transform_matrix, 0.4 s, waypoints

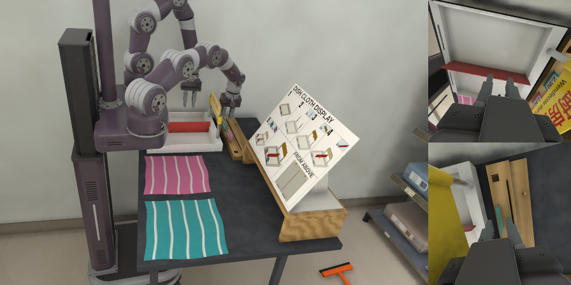R 480 188 96, -3 22 -97, 100 -7 -5, 30. L 296 237 141, -7 -13 -99, 100 -8 -6, 30. Base. Camera -5 -1104 767, 27 81 -52, 96 -26 9
right matrix: 0.080 0.996 -0.030 0.480 0.972 -0.072 0.224 0.188 0.221 -0.047 -0.974 0.096; gripper: 0.030
left matrix: 0.073 0.995 -0.068 0.296 0.988 -0.081 -0.128 0.237 -0.133 -0.058 -0.989 0.141; gripper: 0.030
base: 0.000 0.000 0.000

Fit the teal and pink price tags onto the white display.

right matrix: 0.081 0.996 -0.030 0.479 0.972 -0.073 0.224 0.187 0.221 -0.047 -0.974 0.063
left matrix: 0.073 0.995 -0.068 0.296 0.988 -0.081 -0.128 0.236 -0.133 -0.058 -0.989 0.142
base: 0.000 0.000 0.001
